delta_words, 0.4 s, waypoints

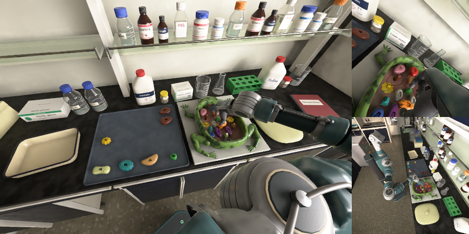R 207 500 418, 0 100 1, -7 -1 100, 31, tips 15 15 124, 15 79 125, 6 43 74, -10 40 66, -22 39 59. Base. Head -38 49. Camera 602, 0 76 65, 100 0 0

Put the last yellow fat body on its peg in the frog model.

R left 162 down 1 near 20 ccw 9 open 1t500499500i500500499m500500500r500500500l500500500 B500500500 E501500
